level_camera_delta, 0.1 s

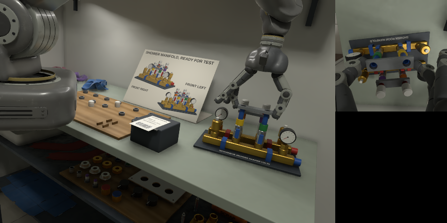R 285 163 673, -4 100 -5, -85 -1 52, 95, tips 0 -63 176, 30 105 172, 0 56 178, -30 94 176. Camera 330, 3 30 95, 99 -12 0

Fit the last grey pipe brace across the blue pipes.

R500504500500500500485t500517499i500503498m500478498r500500500
